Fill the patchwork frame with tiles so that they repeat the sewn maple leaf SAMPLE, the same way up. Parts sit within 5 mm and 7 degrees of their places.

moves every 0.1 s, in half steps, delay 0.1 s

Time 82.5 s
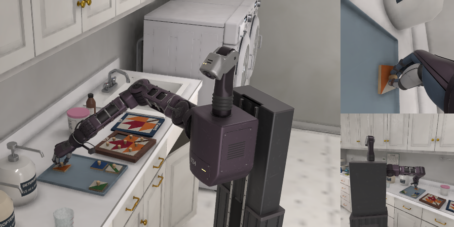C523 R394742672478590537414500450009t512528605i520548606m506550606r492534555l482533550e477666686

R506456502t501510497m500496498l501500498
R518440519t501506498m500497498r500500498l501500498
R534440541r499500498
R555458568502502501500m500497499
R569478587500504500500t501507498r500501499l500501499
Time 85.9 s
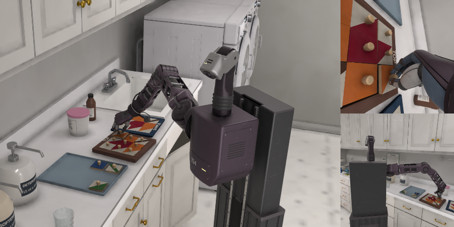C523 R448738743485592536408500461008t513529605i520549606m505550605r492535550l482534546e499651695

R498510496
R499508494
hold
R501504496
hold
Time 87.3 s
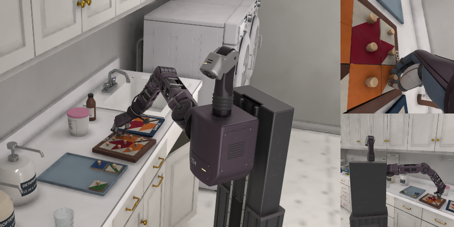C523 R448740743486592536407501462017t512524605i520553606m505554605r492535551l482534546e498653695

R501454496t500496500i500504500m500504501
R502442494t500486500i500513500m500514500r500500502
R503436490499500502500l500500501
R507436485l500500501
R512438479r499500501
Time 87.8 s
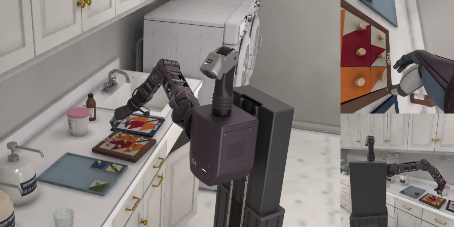C523 R448729742486592536407501462045t512511605i520569605m505568605r492533554l482534548e501644694

R516442471l500499502
R520446462l500499501
R522450456r500500501
R525456456
R522468461
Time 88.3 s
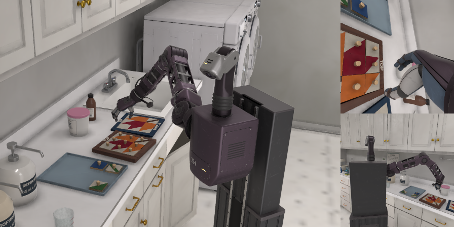C523 R452716735486592535407500462053t512506604i520572605m505572605r491533555l482533550e508630691

R515478469
R508488481
hold
hold
hold
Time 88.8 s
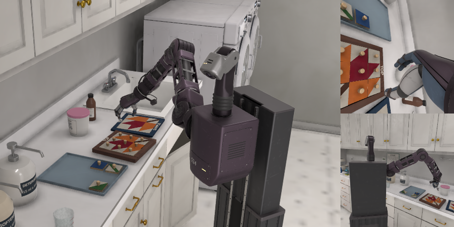C523 R456711729486592535407500462053t512506604i520572605m505572605r492533556l482533550e513623688

hold
hold
hold
hold
hold
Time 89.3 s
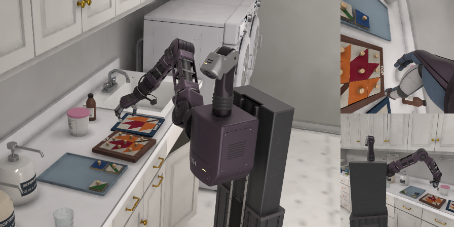C523 R456711729486593535407500462053t512506604i520572605m505572605r492533556l482533550e513623688

hold
hold
hold
hold
hold
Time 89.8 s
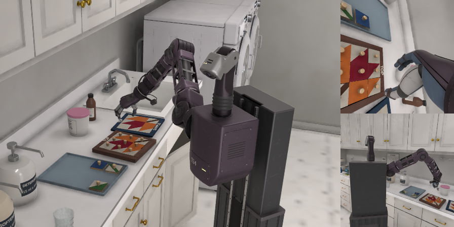C523 R456711729486593535407500462053t512506604i520572605m505572605r492533556l482533550e513623688

done
